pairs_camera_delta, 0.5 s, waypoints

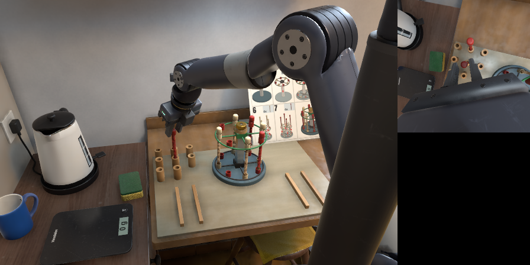R -75 -7 901, -25 59 77, 77 -35 53, 27. Base. Camera 623, -2 -85 -53

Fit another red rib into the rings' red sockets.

position x=+0 y=+2 z=+1 rotation rx=-0.5 ry=+0.5 rz=+0.2 grip=-27
